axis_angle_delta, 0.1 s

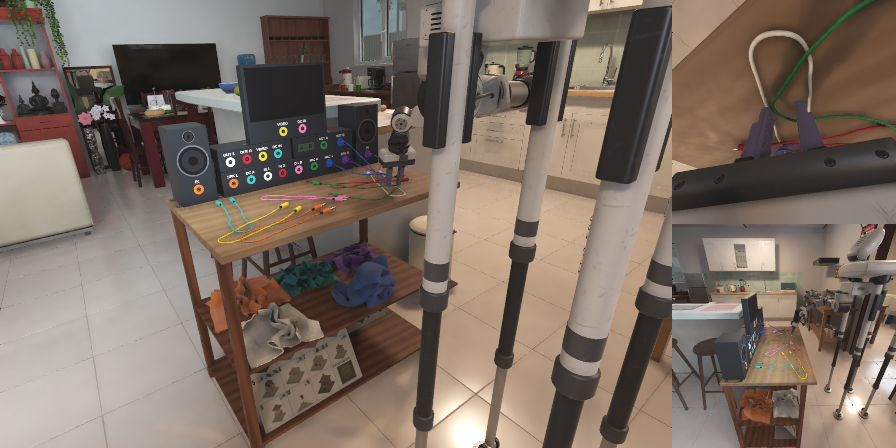R 609 -188 828, 25 -9 -97, 33 94 0, 26. Base. Camera -313 671 1209, 77 -51 -39, -57 -82 -5

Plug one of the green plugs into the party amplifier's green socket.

position: 0.0 0.0 0.2
base: 0.0 0.0 0.0
